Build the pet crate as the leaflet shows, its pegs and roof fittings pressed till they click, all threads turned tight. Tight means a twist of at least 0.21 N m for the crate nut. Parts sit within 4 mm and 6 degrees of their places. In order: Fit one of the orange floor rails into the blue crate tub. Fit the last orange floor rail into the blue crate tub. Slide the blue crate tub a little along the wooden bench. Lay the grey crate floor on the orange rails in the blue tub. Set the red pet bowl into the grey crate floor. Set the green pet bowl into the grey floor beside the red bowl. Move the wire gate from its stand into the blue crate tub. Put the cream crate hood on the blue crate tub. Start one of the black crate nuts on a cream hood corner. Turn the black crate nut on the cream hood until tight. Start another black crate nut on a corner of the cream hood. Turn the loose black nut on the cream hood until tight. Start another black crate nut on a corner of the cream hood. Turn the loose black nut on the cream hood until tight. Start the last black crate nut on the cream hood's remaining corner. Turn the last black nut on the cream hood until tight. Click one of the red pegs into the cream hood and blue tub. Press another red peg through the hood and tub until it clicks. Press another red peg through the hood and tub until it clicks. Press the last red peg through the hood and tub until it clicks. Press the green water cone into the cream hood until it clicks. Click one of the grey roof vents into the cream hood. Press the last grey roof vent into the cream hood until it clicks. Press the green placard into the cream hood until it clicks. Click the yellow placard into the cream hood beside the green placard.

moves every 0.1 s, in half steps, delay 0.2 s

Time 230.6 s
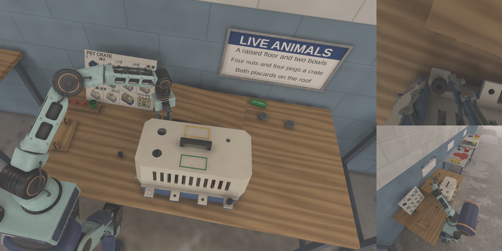C554 R483749441500600500583501556036e407653407

R502500500500400502481e513490483
R502500500500444500500
R498500500500496500500
R498500500500550500500
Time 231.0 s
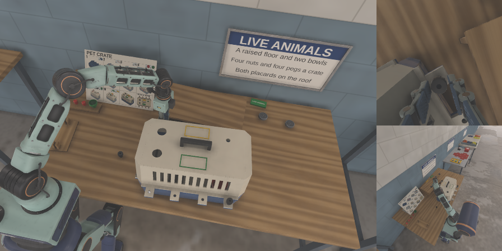C554 R484749441500600500531501595027e410651404

R498500500500590500500
R498500500500606498500
R498500500500606498500e482518522
R498500502500606498500
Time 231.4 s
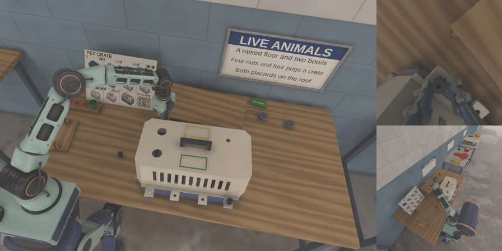C554 R484750441499600500577501564026e408653406

R498500502500606498500
R498500502500608498500e486518521
R500500502500608498500
R500500502500606498500
